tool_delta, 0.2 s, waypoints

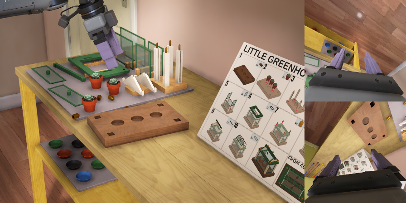R -100 427 1210, 38 92 -2, 5 0 100, 94. L -625 536 1585, 0 100 0, -78 0 62, 60. Base. Camera 688, 0 42 91, 100 0 0

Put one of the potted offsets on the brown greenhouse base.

R500500500 L499500500 B510494494
